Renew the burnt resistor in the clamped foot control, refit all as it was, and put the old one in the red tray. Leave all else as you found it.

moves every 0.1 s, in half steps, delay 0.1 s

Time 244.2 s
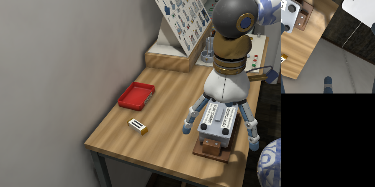C536 R536606362499600500457499410142t500418647i571541647m429541647e616544380

hold
B503495500
B509484500
B517472500
B521465500
B520467500
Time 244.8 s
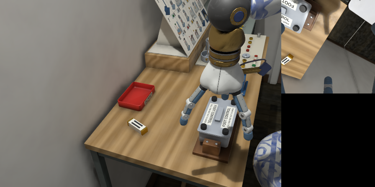C536 R535606374499600500457499410142t500418647i571541647m429541647e614544392

B514477500
B506490500
hold
hold
hold
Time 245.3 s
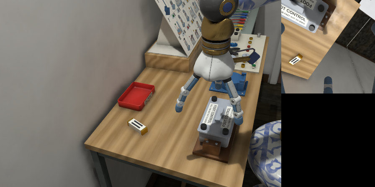C536 R534606381499600500457499410142t500418647i571541647m429541647e614544399

hold
hold
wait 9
R506510520500514500500t500503500i497498500m503499500
R514522540500530500500t500509500i493496500m507496500
R518532557500542500500t500512500i490494500m510494500
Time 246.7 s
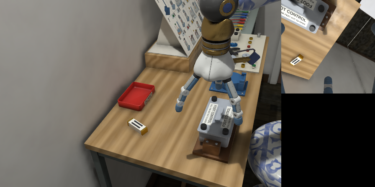C536 R535608384499600500450499413142t500420647i569540647m431540647e616543400

R519534562500544500500t500510500i491495500m509494500
R514522540500528498500t500507500i491495500m509495500
R505506513t500506500i491495500m509495500
R500500502502502500500t500505500i491495500m509495500
Rt500506500i491495500m509495500
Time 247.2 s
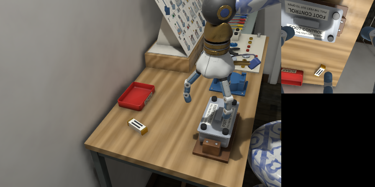C536 R538614394500600500430500429110t500435647i554531647m446531647e619543400

Rt500507500i491495500m509495500
Rt500508500i491495500m509495500
R501502504500502500500t500508500i490494499m510494499
R502510519500512500500t500508500i490494495m510494495
R504520538500526500500t500508500i490494491m510494491
